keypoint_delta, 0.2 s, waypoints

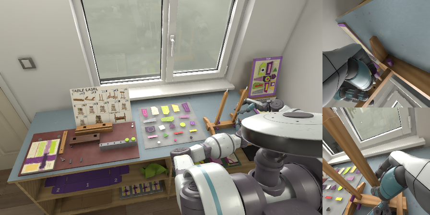R 584 951 1044, -80 57 -16, -20 -1 98, 14, tips 21 41 153, 30 75 154, 5 76 154. L 590 1020 1012, -16 1 99, -90 -41 -14, 0, tips 13 -59 147, 25 -65 153, 9 -56 79. Base. Camera 1112, 1 67 75, 100 -2 0

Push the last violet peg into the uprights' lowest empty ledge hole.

R501507500498500512503500485t500527490i499481493m501489495 L495504510499500499498500500t511488496i504522490m500500499 B500500500
